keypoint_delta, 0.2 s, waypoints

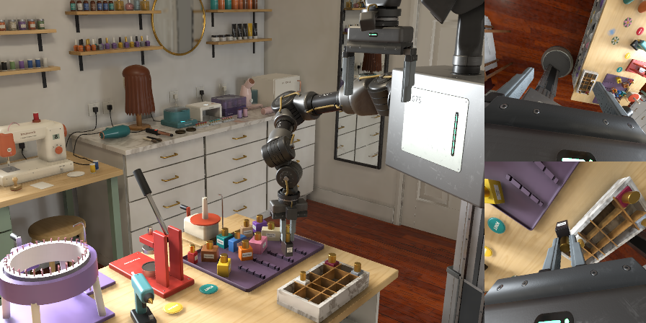R 139 702 1527, -1 100 0, 98 1 19, 17. L 253 157 989, 0 100 0, -74 0 68, 110. Base. Camera 881, 0 28 96, 100 1 0

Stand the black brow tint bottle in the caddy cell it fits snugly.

R551502441520501496483500502 L500500500 B500500500
